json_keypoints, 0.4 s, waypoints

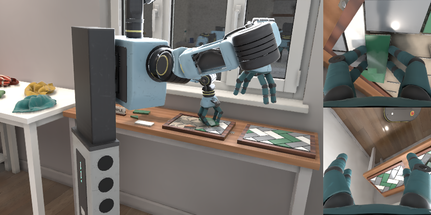R 353 -312 274, 0 0 -100, 0 100 0, 112, tips 19 -66 131, 19 66 131, -19 66 131, -19 -66 131. L 518 70 38, 16 -4 -99, -96 21 -17, 39, tips 19 28 131, 19 -27 131, -19 -28 131, -19 28 131. Base. Camera -434 -961 506, 52 81 -28, 85 -53 3
{"right": {"points": [353.3, -312.5, 394.3, 353.1, -378.2, 274.3, 353.2, -246.5, 274.4], "thumb": [18.6, -65.9, 131.1], "index": [18.6, 65.7, 131.2], "middle": [-18.6, 65.7, 131.2], "ring": [-18.6, -65.8, 131.2]}, "left": {"points": [499.0, 74.4, 156.2, 489.7, 75.9, 32.9, 547.0, 63.3, 42.8], "thumb": [18.5, 28.4, 130.8], "index": [18.6, -27.3, 130.8], "middle": [-18.6, -27.6, 130.9], "ring": [-18.6, 28.0, 131.0]}, "base": [0.0, 0.0, 0.000]}

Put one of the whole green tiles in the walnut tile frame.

{"right": {"points": [353.2, -312.4, 394.4, 352.9, -378.2, 274.4, 353.0, -246.5, 274.5], "thumb": [18.6, -65.8, 131.2], "ring": [-18.6, -65.7, 131.2]}, "left": {"points": [499.0, 74.6, 153.8, 487.5, 76.7, 30.1, 549.6, 63.0, 40.9], "thumb": [18.5, 31.7, 130.7], "index": [18.6, -30.7, 130.8], "middle": [-18.6, -31.0, 130.9], "ring": [-18.6, 31.4, 131.0]}, "base": [0.0, -0.1, 0.000]}
